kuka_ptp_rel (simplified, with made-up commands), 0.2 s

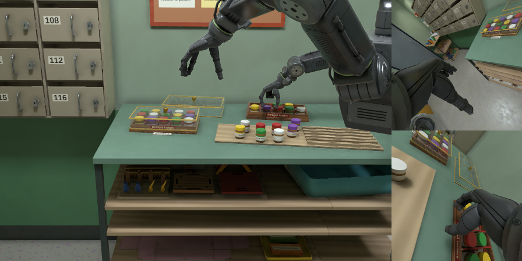R joints 68 81 -86 98 65 -39 30, 512 -448 85, 0 -1 -100, 100 -4 0, 47, tips 13 9 104, 20 69 105, 5 69 105, -8 34 55, -18 33 50. L joints -14 129 30 124 96 -54 59, 462 235 349, 0 0 -100, -100 0 0, 81, tips 13 10 103, 18 -89 104, 3 -90 105, -11 -90 102, -24 -88 86. Torso joints 739. Base. Camera -62 1192 581, 47 -82 -34, -87 -50 1

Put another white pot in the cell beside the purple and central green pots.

R: PTP_REL {A1 1.56, A2 -4.89, A3 -0.73, A4 1.75, A5 0.40, A6 -1.48, A7 -2.84}
